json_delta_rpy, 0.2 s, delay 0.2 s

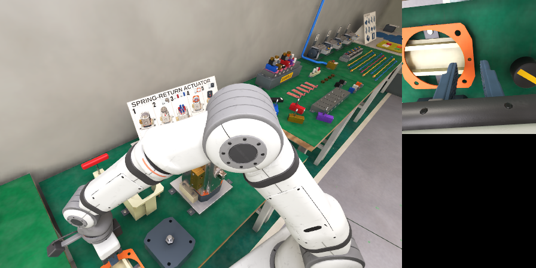R 364 424 796, -8 -2 -100, 98 17 -8, 31. Base. Camera 59 390 1451, 61 -46 -65, -54 -84 8

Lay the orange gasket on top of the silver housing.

{"arm": {"position": {"x": -0.1, "y": -0.1, "z": -9.2}}}
